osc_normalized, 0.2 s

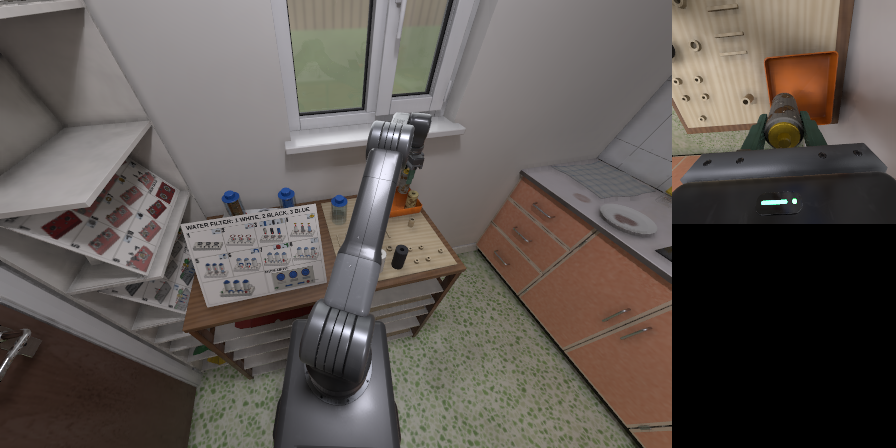R 750 -279 201, 0 0 -100, 97 25 0, 45. Base. Camera -86 0 777, 69 2 -72, 2 -100 0

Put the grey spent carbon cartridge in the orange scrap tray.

[0.000, 0.001, -0.140, 0.000, 0.000, 0.000, 0.36, 0.000, 0.000, 0.000]
